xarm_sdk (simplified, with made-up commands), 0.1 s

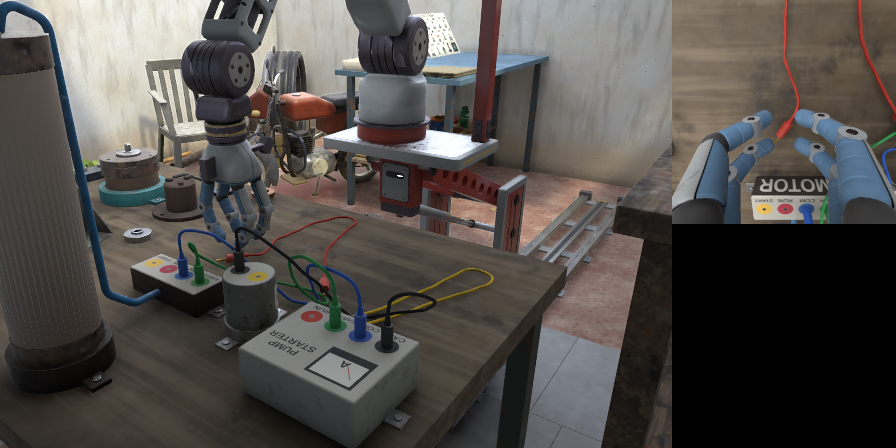R 839 73 46, -5 0 -100, -3 100 0, 24, tips 18 -20 146, 18 20 146, -18 20 147, -18 -20 146. Camera 1405 703 395, -73 -57 -38, -61 80 -1
arm.set_servo_cartesian([839.4, 73.4, 45.7, -180.0, -2.9, -178.5])
arm.set_gripper_position(163)
arm.move_thumb(18.3, -19.8, 146.5)
arm.move_index(18.4, 20.3, 146.2)
arm.move_middle(-18.4, 19.7, 146.7)
arm.move_ring(-18.4, -20.3, 146.3)

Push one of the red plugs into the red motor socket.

arm.set_servo_cartesian([847.0, 74.6, 45.5, -180.0, -3.1, -179.3])
arm.move_thumb(18.3, -19.7, 146.4)
arm.move_index(18.4, 20.3, 146.1)
arm.move_middle(-18.4, 20.2, 146.6)
arm.move_ring(-18.4, -20.4, 146.2)
